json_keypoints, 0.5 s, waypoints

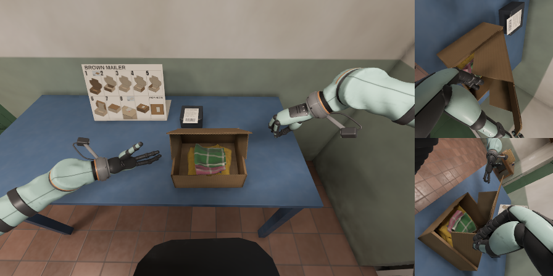R 405 -217 327, 18 0 -98, 13 99 3, 0, tips 12 34 104, 18 42 105, 3 41 105. L 389 164 284, 32 -89 32, -32 22 92, 81, tips 13 11 103, 18 -89 104, 3 -90 105. Base. Head -2 49. Camera 81 -2 702, 64 -2 -77, -3 -100 0
{"right": {"points": [383.8, -217.6, 445.2, 404.0, -227.3, 326.9, 406.6, -207.4, 327.5], "thumb": [12.4, 34.0, 104.4], "index": [17.9, 42.0, 105.3], "middle": [3.4, 41.0, 104.9]}, "left": {"points": [351.1, 270.8, 244.6, 372.9, 174.9, 329.9, 405.1, 152.7, 237.2], "thumb": [13.1, 10.7, 103.2], "index": [18.1, -89.3, 104.2], "middle": [3.2, -89.7, 105.0]}, "base": [0.0, 0.0, 0.000], "head": [-0.029, 0.851]}

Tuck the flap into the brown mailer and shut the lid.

{"right": {"points": [396.9, -212.6, 478.2, 408.1, -222.9, 358.7, 410.5, -202.7, 358.9], "thumb": [13.2, 37.4, 103.2], "index": [17.2, 38.9, 104.7], "middle": [3.5, 40.3, 104.5]}, "left": {"points": [381.9, 278.9, 275.5, 374.8, 168.1, 343.3, 425.0, 157.6, 256.8], "thumb": [13.3, 10.8, 103.3], "index": [18.0, -89.3, 104.5], "middle": [3.3, -89.9, 105.0]}, "head": [-0.028, 0.849]}
